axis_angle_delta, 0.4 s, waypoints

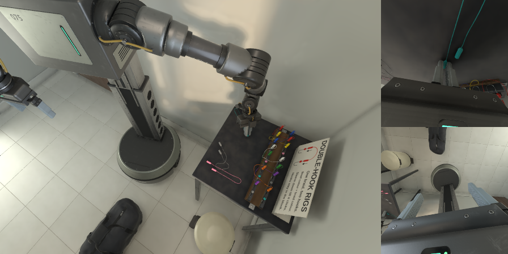R 313 -47 1188, 0 0 -100, 0 -100 0, 110. L 3 714 795, 30 18 -94, -51 86 0, 8. Base. Camera 524 557 1689, -47 -15 -87, -25 97 -3

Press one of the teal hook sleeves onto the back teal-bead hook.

right position: 0.0 0.0 0.0
left position: 3.3 0.5 5.2; rotation: -0.17 0.53 -0.83 26.8; gripper: 0.5
base: 0.0 0.0 0.0
